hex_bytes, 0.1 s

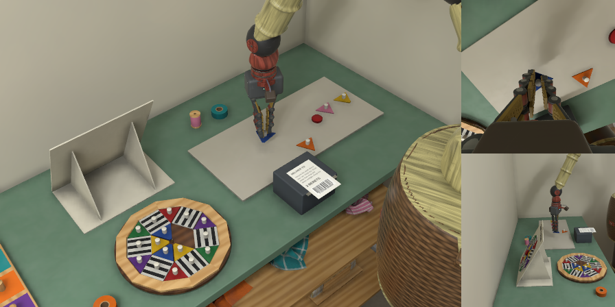R 45 984 1156, 0 100 1, 98 0 20, 11. Camera 1066, -3 68 73, 100 5 0

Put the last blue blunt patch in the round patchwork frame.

6D17237FF7FA801938F16
